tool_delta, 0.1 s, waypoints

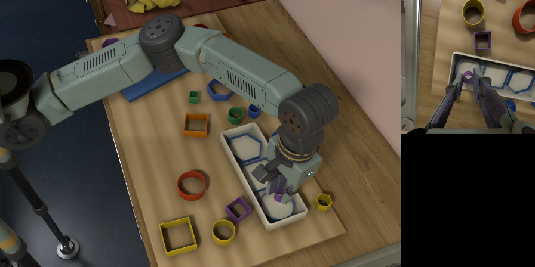R 166 735 411, 0 100 0, -55 0 84, 20. Base. Camera 1727, 0 80 60, 100 -1 0

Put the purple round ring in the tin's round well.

R500500505500500500497 B500500500
